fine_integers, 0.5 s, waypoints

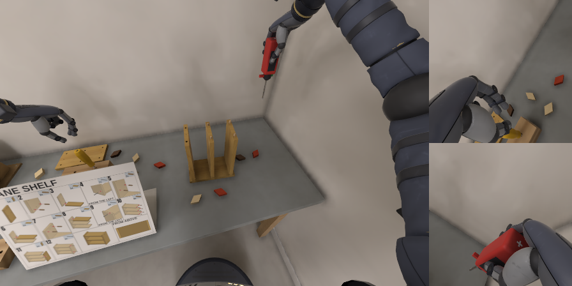R 702 -198 483, 0 0 -100, 97 25 0, 34, tips 25 29 122, 23 79 125, 4 78 125, -12 65 120, -27 73 109. L 489 482 320, 0 0 -100, -97 26 0, 16, tips 15 -31 124, 24 -62 125, 6 -63 125, -10 -40 66, -22 -39 59. Base. Head 0 47. Camera 130 0 669, 68 0 -73, 0 -100 0
70171,-19820,48310,-19274,-24791,-70,3424,2536,2906,12242,2251,7884,12548,431,7777,12543,-1211,6520,12044,-2712,7256,10943,48864,48162,31986,-19145,24890,-43,1616,1509,-3135,12439,2384,-6233,12549,641,-6271,12544,-1009,-4028,6622,-2173,-3906,5923,0,0,0,-3,8211

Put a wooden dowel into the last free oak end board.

70167,-19824,48391,-19282,-24798,-78,1932,2620,7499,9412,2022,4236,11422,505,6557,12232,-1206,6524,12045,-2706,7271,10942,45466,60292,30132,-19678,24496,63,1562,1493,-3135,12434,2382,-6238,12548,635,-6282,12523,-992,-4035,6600,-2153,-3905,5873,-12,0,-1,-11,8213
